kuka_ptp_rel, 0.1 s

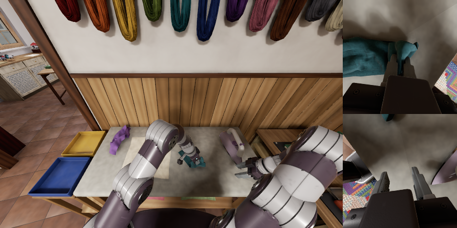R joints 53 34 8 113 -141 -47 32, 348 -384 962, 23 45 -86, 89 -46 -1, 50. L joints -36 55 -9 102 -130 -24 109, 432 -164 914, 1 -40 -92, -89 -42 17, 14. Torso joints 736. Base. Camera 50 -3 1625, 77 0 -63, 0 -100 0

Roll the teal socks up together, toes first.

R: PTP_REL {A1 0.01, A2 0.32, A3 0.18, A4 -0.12, A5 0.22, A6 0.29, A7 -0.33}
L: PTP_REL {A1 1.45, A2 1.29, A3 -0.15, A4 -1.52, A5 0.91, A6 -2.97, A7 -0.11}
L: GRIP(11.4)
SET_torso({t1 2.6})
